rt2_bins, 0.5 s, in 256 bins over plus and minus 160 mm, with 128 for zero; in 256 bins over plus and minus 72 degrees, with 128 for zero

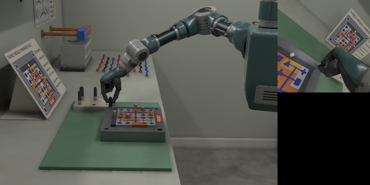R 603 -215 937, 1 0 -100, 97 26 1, 3, tips 16 33 124, 16 57 125, 7 45 62, -10 43 56, -22 42 51. Base. Camera 162 1100 1382, 23 -93 -29, -97 -25 2

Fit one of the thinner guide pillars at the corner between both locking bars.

0 128 128 128 128 128 128 239 127 117 130 127 138 131 128 128 128 128 128 128 128 128 128 128 128 128
